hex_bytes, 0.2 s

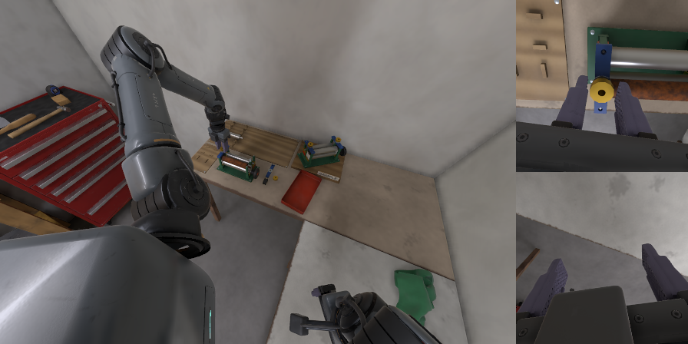R 154 511 -28, 0 100 0, 15 0 -99, 94. L -184 627 644, 0 100 -1, 85 0 -53, 35. Base. Head 82 52. Camera 754, 0 79 61, 100 0 0

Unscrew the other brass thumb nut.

8008008008008008000008047FD7FE7F280FD28A19800800800800800
